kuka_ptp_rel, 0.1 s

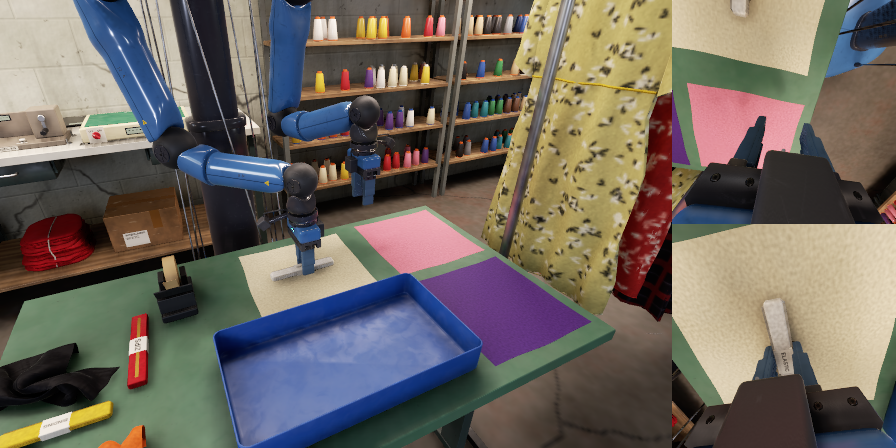R joints -46 12 77 0 -90 -44, 381 92 20, 0 0 -100, 100 0 0, 25. L joints 22 -21 130 0 -109 -112, 282 299 123, 0 0 -100, -100 0 0, 50. Torso joints 765. Base. Camera 1084 -148 548, -79 36 -49, 42 91 -1

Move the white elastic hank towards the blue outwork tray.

R: PTP_REL {A1 0.01, A2 0.00, A3 -0.04, A4 0.01, A5 0.05, A6 -0.01}
R: GRIP(43.2)
